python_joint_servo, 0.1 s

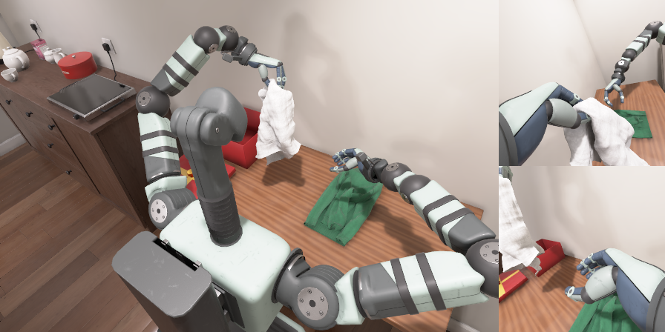R joints 138 56 45 121 5 -13 -4, 460 -59 206, -23 83 -50, 97 26 0, 35, tips 13 16 104, 17 63 105, 4 63 106, -10 64 102. L joints 143 41 73 72 54 -65 -65, 470 135 395, -22 -43 -88, -58 78 -24, 0, tips 12 -30 105, 18 -44 106, 2 -42 106, -11 -40 103. Torso joints 583. Base. Camera -204 -329 863, 54 50 -67, 59 -80 -11
right.servo_j([2.402, 0.973, 0.787, 2.115, 0.092, -0.227, -0.062])
right.gripper.move(0.035)
right.move_thumb(0.013, 0.016, 0.104)
right.move_index(0.017, 0.063, 0.105)
right.move_middle(0.004, 0.063, 0.106)
right.move_ring(-0.010, 0.064, 0.102)
left.servo_j([2.488, 0.710, 1.281, 1.257, 0.948, -1.134, -1.136])
left.gripper.move(0.000)
left.move_thumb(0.012, -0.030, 0.105)
left.move_index(0.018, -0.044, 0.106)
left.move_middle(0.002, -0.042, 0.106)
left.move_ring(-0.011, -0.040, 0.103)
torso.move(0.583)
base.move(0.000, 0.000, 0.000)

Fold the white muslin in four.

right.servo_j([2.394, 0.960, 0.794, 2.105, 0.090, -0.236, -0.034])
right.gripper.move(0.032)
right.move_thumb(0.013, 0.019, 0.104)
right.move_index(0.017, 0.060, 0.105)
right.move_middle(0.004, 0.060, 0.106)
right.move_ring(-0.010, 0.061, 0.102)
left.move_thumb(0.017, -0.064, 0.088)
left.move_index(0.015, -0.023, 0.095)
left.move_middle(0.004, -0.031, 0.100)
left.move_ring(-0.011, -0.039, 0.102)
